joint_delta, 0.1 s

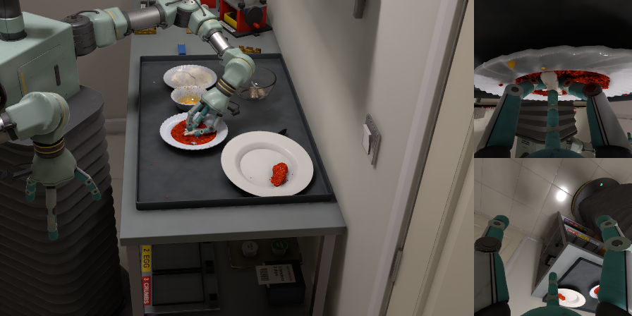R joints 113 61 -93 113 -118 127 68, 416 -320 229, 0 0 -100, -50 86 0, 142, tips 0 -82 147, 71 41 147, -71 41 147. L joints 94 68 -117 94 -79 96 -23, 357 344 29, -39 -51 -77, 92 -22 -32, 16, tips 0 17 147, 14 -12 147, -12 -7 146. Torso joints 379. Base. Camera 1189 -1067 1108, -35 73 -59, 89 46 3

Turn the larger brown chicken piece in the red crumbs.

Rt500499500 L505508501513493488526485t500494497i494507497m503502499 B500500500
